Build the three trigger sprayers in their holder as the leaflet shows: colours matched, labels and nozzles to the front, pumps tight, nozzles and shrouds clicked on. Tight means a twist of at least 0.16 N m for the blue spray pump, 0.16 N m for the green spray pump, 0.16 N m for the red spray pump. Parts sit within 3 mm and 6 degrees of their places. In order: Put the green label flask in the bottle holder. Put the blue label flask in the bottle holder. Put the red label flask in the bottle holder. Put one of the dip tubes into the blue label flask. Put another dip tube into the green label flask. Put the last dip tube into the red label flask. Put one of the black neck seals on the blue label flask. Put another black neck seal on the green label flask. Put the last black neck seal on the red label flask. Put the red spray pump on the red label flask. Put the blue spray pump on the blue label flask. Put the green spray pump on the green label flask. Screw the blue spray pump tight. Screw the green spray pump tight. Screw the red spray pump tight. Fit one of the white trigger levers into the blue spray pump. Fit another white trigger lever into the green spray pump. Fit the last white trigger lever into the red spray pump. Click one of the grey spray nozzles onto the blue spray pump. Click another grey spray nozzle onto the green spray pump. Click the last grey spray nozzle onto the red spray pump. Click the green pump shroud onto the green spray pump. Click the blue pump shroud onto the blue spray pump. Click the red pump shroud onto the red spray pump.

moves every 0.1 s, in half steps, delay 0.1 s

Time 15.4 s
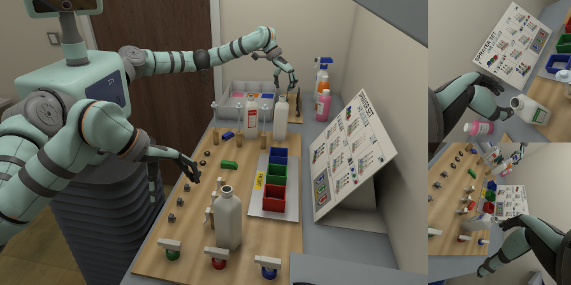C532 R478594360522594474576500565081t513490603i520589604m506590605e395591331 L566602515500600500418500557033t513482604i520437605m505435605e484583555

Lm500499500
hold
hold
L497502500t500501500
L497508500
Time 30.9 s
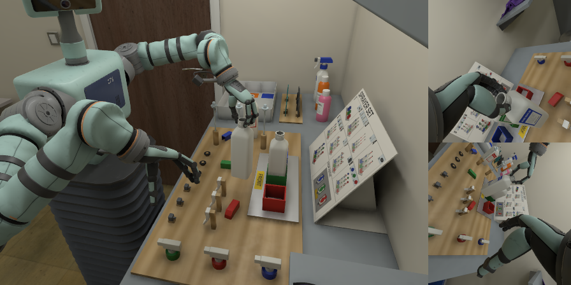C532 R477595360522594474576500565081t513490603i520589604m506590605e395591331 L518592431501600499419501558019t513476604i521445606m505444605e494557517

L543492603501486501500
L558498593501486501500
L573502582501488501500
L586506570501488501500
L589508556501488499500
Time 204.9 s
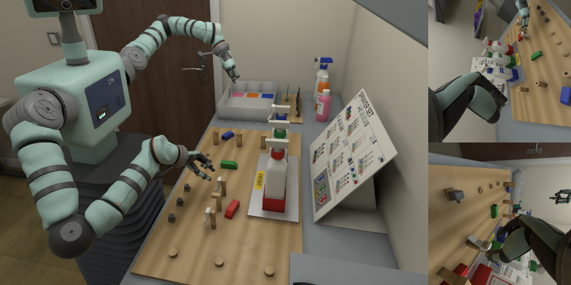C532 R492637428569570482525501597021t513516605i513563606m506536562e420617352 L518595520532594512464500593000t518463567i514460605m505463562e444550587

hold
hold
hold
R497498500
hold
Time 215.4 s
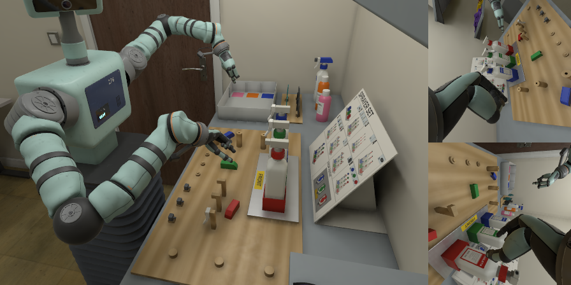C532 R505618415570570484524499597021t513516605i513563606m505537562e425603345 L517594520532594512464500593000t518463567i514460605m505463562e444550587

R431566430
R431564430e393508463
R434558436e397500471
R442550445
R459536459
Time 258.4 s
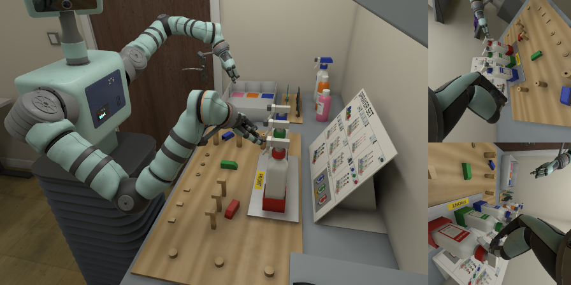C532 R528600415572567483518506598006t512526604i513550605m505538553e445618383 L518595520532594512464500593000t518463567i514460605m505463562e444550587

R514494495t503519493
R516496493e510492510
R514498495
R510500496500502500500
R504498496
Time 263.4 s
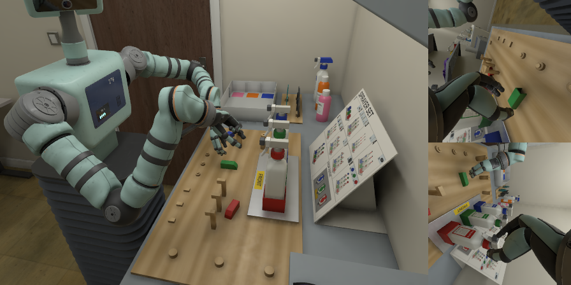C532 R512594404564573478533498594019t512518604i512561606m505537561e440619375 L503643469540591492521500598036t513485605i520436605m505436605e473596565

R425492406511530523500e451474411 L493512484499506499500
R425496403511532523500e440472411
R426498402512532524500m500499501e431470416
R427498403514532523500e424468426
R433498409514532520500e422470436
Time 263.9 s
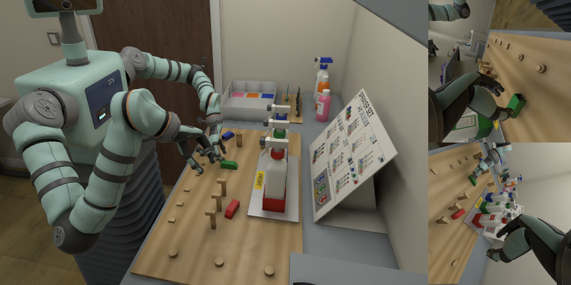C532 R491594377540587472560499580018t512518604i512561606m505537562e425613352 L503646465541591489525500597036t513485605i520436605m505437605e474600562

R437498416514530517500e426472449
R451496437511522514500e443478463
R468496461507516510500e464482479
R485498481e482490490
R494496494500502503500e496496496 L499498501
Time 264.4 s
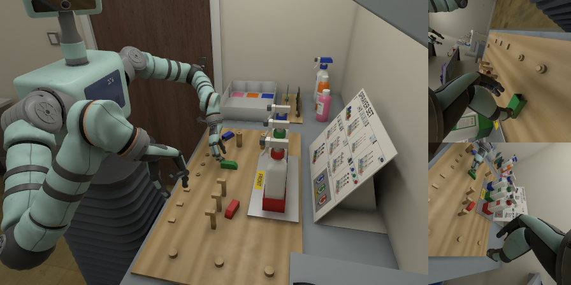C532 R478594360523594474575500566018t512518604i512561606m505536562e407607340 L503646465541591490524500597036t513485605i520436605m505437605e474600562

hold
hold
hold
hold
hold
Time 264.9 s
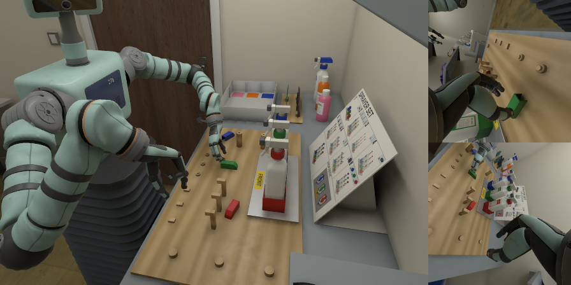C532 R477594360522594474575500566018t512518604i512561606m505536562e407606339 L503646465541591489524500597036t513485605i520436605m505437605e474600562

R497498503 L500498503
hold
hold
L499500501
L501504501
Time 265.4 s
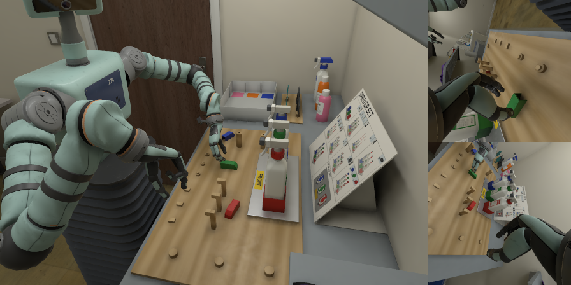C532 R477594360522594474575500566018t512518604i512561606m505536562e407606339 L503646465541591490524500597036t513485605i520436605m505437605e474600562

L506512500
L508518500
L510522499
L511522497
L510520499
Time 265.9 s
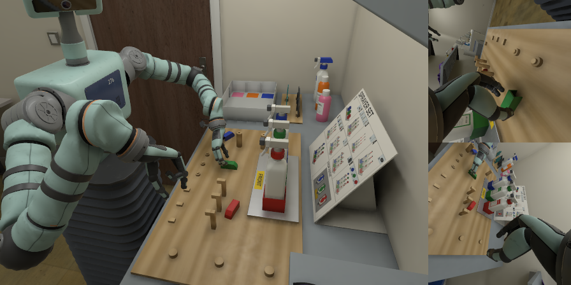C532 R477594360522594474575500566018t512518604i512561606m505536562e407606339 L505651465541591490524500597036t513485605i520436605m505437605e474602561

L507518499
L503512500
L501506501
hold
hold
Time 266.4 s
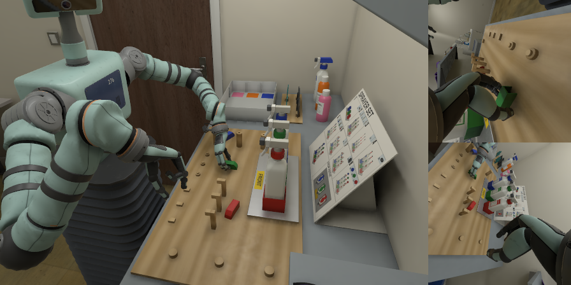C532 R477594360522594474575500566018t512518604i512561606m505536562e407606339 L507655465541591490524500597036t513485605i520436605m505437605e473604559

hold
Lt500495500i500505500m500505500
hold
Lt500495500i500505500m500505500
Lt500495500i500505500m500505500
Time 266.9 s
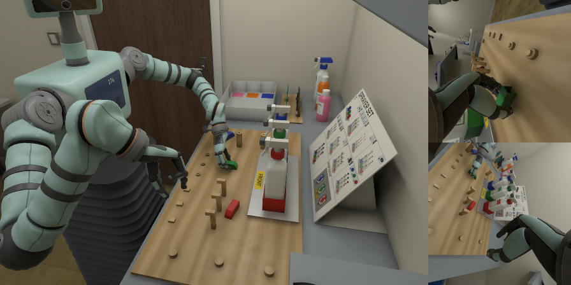C532 R477594360522594474575500566018t512518604i512561606m505536562e407606339 L507655465541591490524500597028t513481605i520440605m505441605e473604559

Lt500495500i500505500m500505500
Lt500495500i500505500m500505500
Lt500495500i500505500m500505500
Lt500498499i500501499m500501499
Lt500492498i499503499m500503499
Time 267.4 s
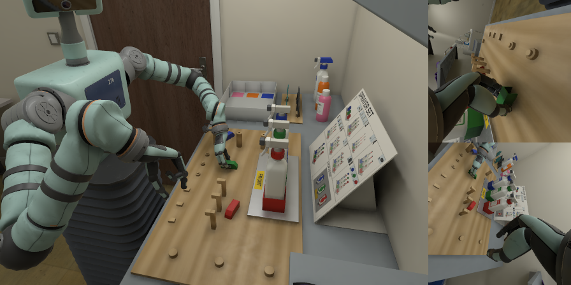C532 R477594360522594474575500566018t512518604i512561606m505536562e407606339 L507655465541591489524500597019t513478605i520446606m505446606e473604559

Lt501487496i499505499m500505498
L499494501500502500500t501485496i499506499m500506498
L499488501i499508498m500507497
L503474500t501486496m499508497
L507454496
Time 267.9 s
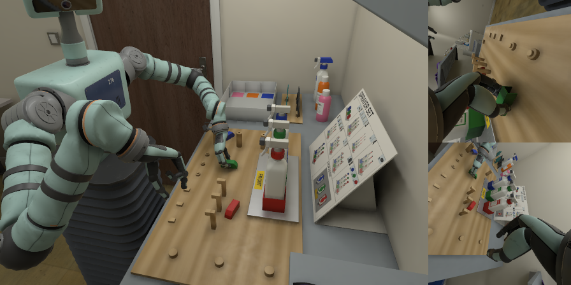C532 R477594360522594474575500566018t512518604i512561606m505536562e407606339 L508653465541591489525500597017t513476604i520446606m506446605e474603559

L516432493
L527412488
L539398485500498500500
L547392486
L554390484
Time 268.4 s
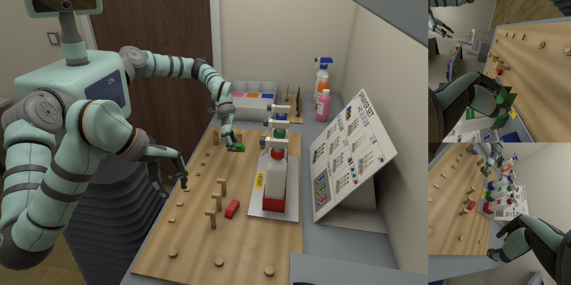C532 R477594360522594474575500566018t512518604i512561606m505536562e407606339 L515632462541591490524500597017t513476604i520446606m505446605e480592557

L558392483
L561394483
L566398479499498499500
L569406471
L572416459
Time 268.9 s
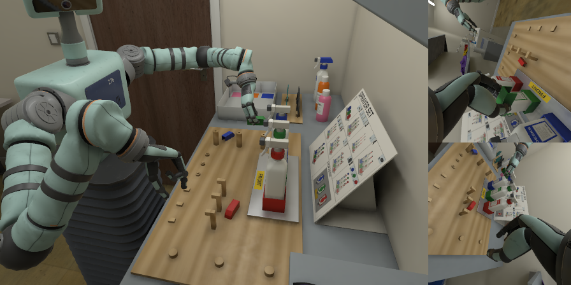C532 R477594360522594474575501566018t512518604i512561606m505536562e407606339 L533604456541591489524501597017t513476604i520446606m505446605e489577547

L565432446
L554454435500498497500
L540474437
L524490453
L511498473500498497500
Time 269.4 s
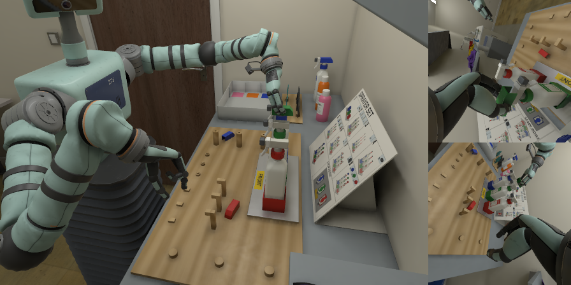C532 R477594360522594474575500566018t512518604i512561606m505536562e407606339 L549590439540591490524500597017t513476604i520446606m505446605e495567521

L502498493
hold
hold
hold
hold
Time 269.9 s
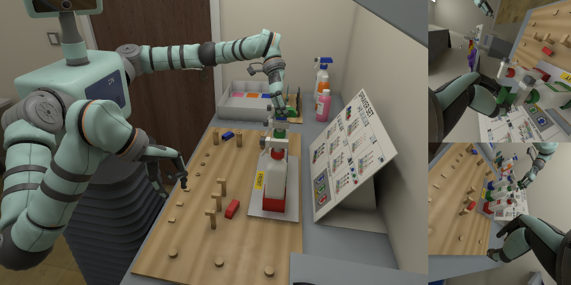C532 R477594360522594474575500566018t512518604i512561606m505536562e406606339 L549590438541591490523500597017t513476604i520446606m505446605e495567519

L499500501
R497496503 L499504501499502501500
L497508503500506503500
L497510503500508503500
L497512503500506503500
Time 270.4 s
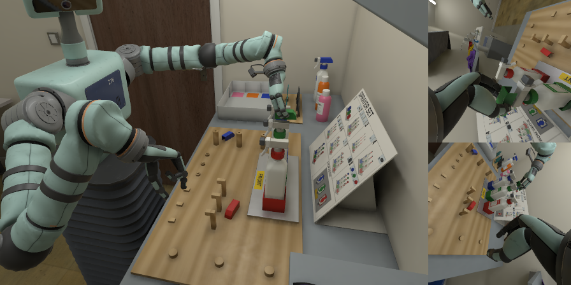C532 R477594360522594474575500566018t512518604i512561606m505536562e406606339 L549592437540591489526500597017t513476604i520446606m505446605e495568518

L496514501
L497514503
L496514504
L496514504
L496514504
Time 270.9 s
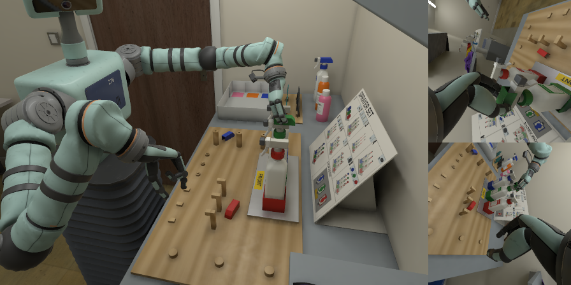C532 R477594360522594474575500566018t512518604i512561606m505536562e406606339 L549597437539592488528501596017t513476604i520446606m505446605e495572518

L496514504
L497512503
L497508503
L497506503
L500504503
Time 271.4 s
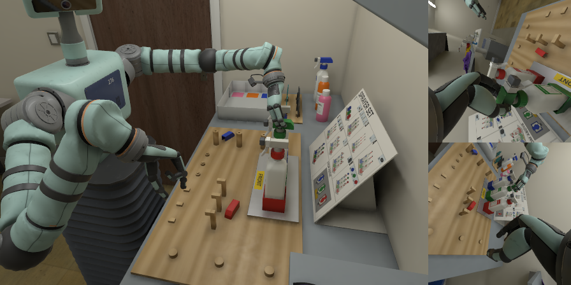C532 R477594360522594474575500566018t512518604i512561606m505536562e406606339 L548600437539591488528501596017t512476604i520446606m505446605e494573519

L503502503
L501500504
L500498503
hold
hold
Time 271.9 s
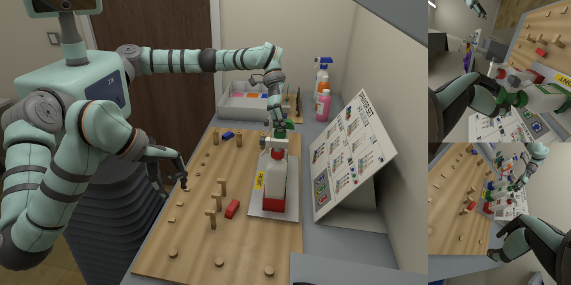C532 R477594360522594474575500566018t512518604i512561606m505536562e407606339 L548600437539592488528501596017t513476604i520446605m505446605e494573519

hold
Lt500493498i500504499m500503499
Lt499500500i500501500m500501500
Lt500501500i500499500m500499500
Lt500501500i500498500m500498500
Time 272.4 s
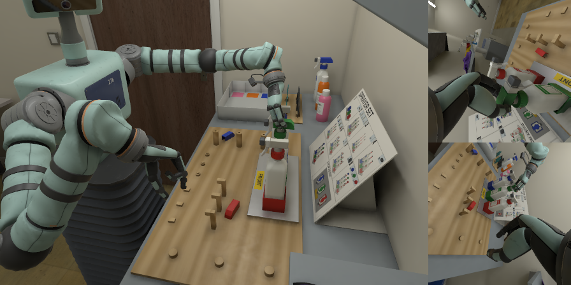C532 R477594360522594474575500566018t512518604i512561606m505536562e406606339 L548600437539592488528501596019t512478605i520446606m505446605e495573519

Lt500501500i500497500m500497500
Lt500502500i500497500m500497500
Lt500507500i500492500m500492500
hold
hold
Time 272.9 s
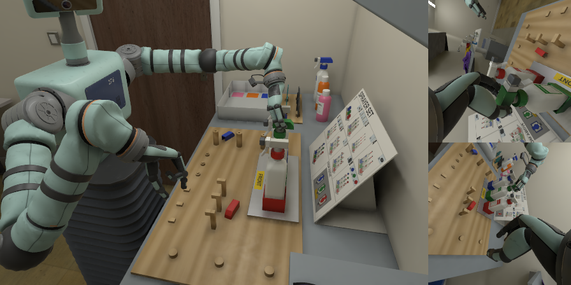C532 R477594360522594474575500566018t512518604i512561606m505536562e406606339 L548600437538592488528501596030t512482605i520439606m505440605e494573519

Lt501502500
hold
hold
L496492504
L493486504
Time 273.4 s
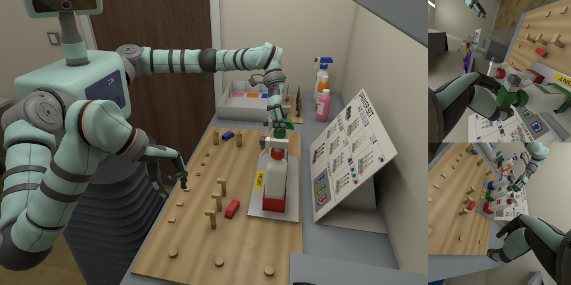C532 R477594360522594474575500566018t512518604i512561606m505536562e406606339 L548600437538592488528501596036t513485605i520436606m505436605e494573519

L483476511500496500500
L468464519500488500500
L455464537500478500500
L442476558500470500500
L436500575500466500500
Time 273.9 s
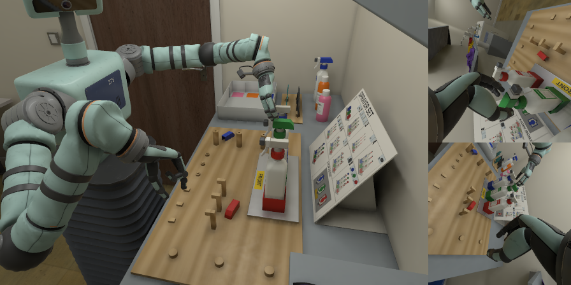C532 R477594360522594474575500566018t512518604i512561606m505536562e406606339 L539593445541591495512500599036t513485605i520436606m505436605e493568533

L437522585500464500500
L443542590499466501500
L450552592500470503500
L452560592501474501500
L454564591501474501500
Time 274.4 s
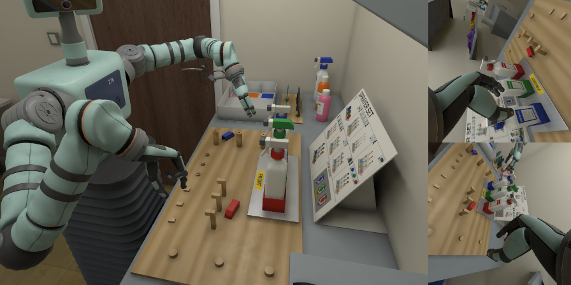C532 R477594360522594474575500566018t512518604i512561606m505536562e406606339 L525603467541591506484501599036t513485605i520436606m505436605e485568555

L457566588501474501500
L460568588501474501500
L461572587501474501500
L464572584501474501500
L465574583503472500500
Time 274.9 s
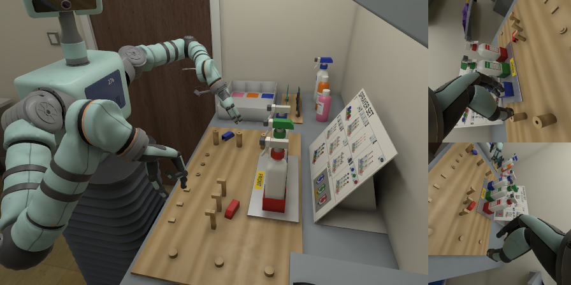C532 R477594360522594474575500566018t512518604i512561606m505536562e407606339 L514622491538591516460501592036t513485605i520436606m505436605e470572574

L465576580501470499500
L468574574500466500500
L474566563501464501500
L482552548503468500500
L488534528501476499500
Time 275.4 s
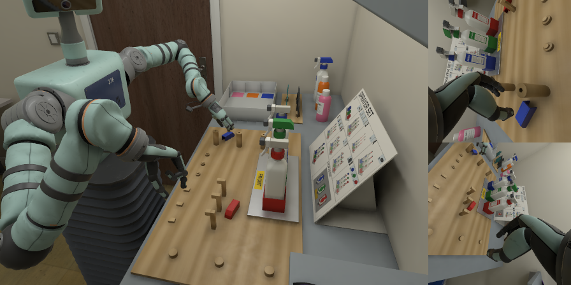C532 R477594360522594474575500566018t512518604i512561606m505536562e407606339 L507642512531591527434500575036t513485605i520436606m505436605e457577584

L494518514501484499500
hold
hold
hold
hold
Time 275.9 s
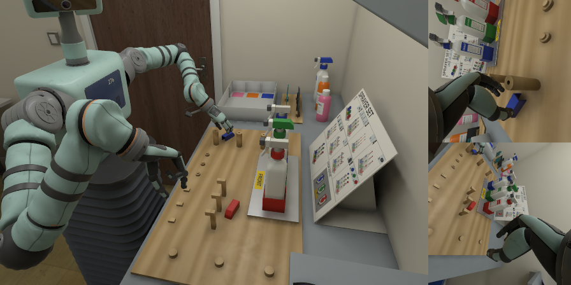C532 R477594360522594474575500566018t512518604i512561606m505536562e407606339 L506646515529591531427500568036t513485605i520436606m505436605e456581584

hold
L500502503
L503510506
L505518509500502500500
L507522510
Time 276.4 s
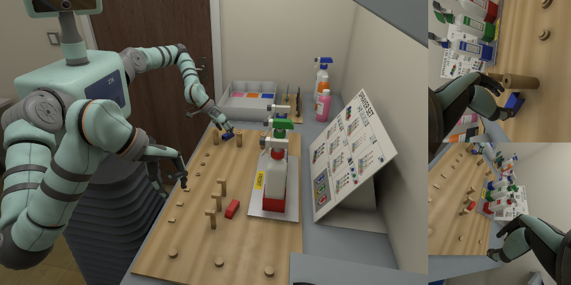C532 R477594360522594474575500566018t512518604i512561606m505536562e407606339 L506648515529591531427500569036t513485605i520436606m505436605e456581584

L508524512500502500500
L507524510
L504518507
L501510504
L500502503
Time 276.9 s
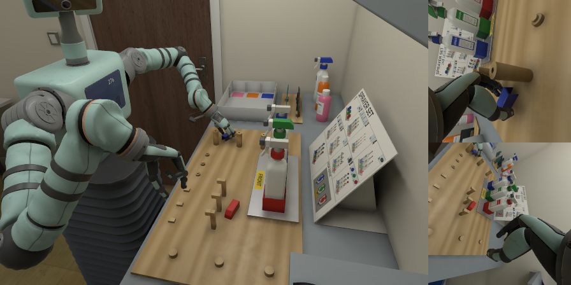C532 R477594360522594474575500566018t512518604i512561606m505536562e407606339 L509655518529591531428500569036t513485605i520436606m505436605e455584584

L499498501
hold
hold
Lt500494500i500506500m501505500
hold
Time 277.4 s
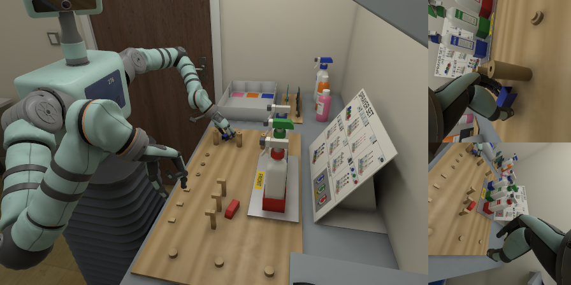C532 R477594360522594474575500566018t512518604i512561606m505536562e407606339 L509655518529591531428500570036t513485605i520436606m505436605e455584584

Lt500494500i500506500m500505500
Lt500495500i500506500m500505500
Lt500495500i500506500m500505500
Lt500495500i500507500m500505500
Lt499500500i500502500m500505500
